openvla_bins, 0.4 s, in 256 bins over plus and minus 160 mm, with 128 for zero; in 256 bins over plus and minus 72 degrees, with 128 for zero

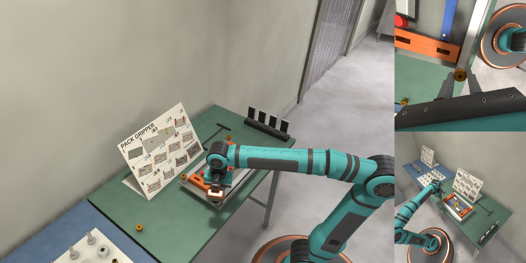R 86 262 1267, 2 78 63, 98 9 -15, 29. Base. Camera 1130, -2 -77 -63

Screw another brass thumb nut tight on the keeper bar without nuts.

128 135 134 128 128 128 37 128 128 128
